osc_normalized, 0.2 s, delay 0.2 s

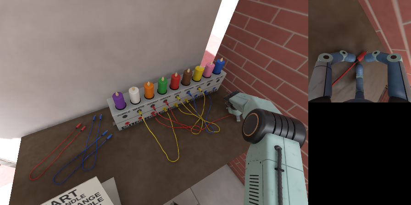R 737 0 9, 45 -41 -80, -29 -91 30, 23, tips 0 -19 132, 17 10 132, -17 10 132. Base. Head 30 51. Camera 38 248 714, 54 32 -78, 51 -86 0

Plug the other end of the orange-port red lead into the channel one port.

[0.000, 0.000, 0.000, 0.000, 0.000, 0.000, 0.80, 0.000, 0.034, -0.003, -0.021, -0.011, 0.000, 0.031, -0.012, -0.001, 0.000, 0.000, 0.000, 0.000, 0.000]
